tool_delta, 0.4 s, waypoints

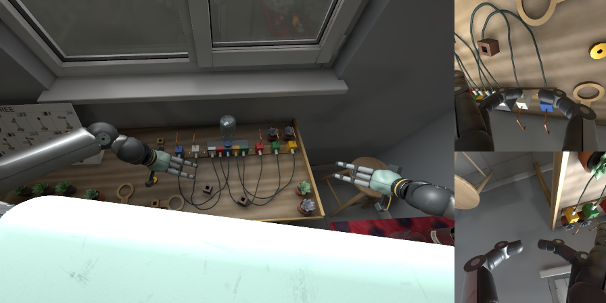R 503 620 253, -4 77 63, -99 -13 9, 21, tips 0 -20 129, 23 102 129, 0 19 130, -23 103 129. L -222 680 297, 30 94 16, -93 25 28, 23, tips 0 21 130, 23 -102 130, 0 -20 131, -23 -102 129. Base. Camera 1557, 0 87 48, 100 0 0

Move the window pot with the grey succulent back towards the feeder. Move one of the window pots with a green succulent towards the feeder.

R500500500t500500500i500500500m500500500r500500500 L500500500500500500603t500551516i500527517m500447515r500528517
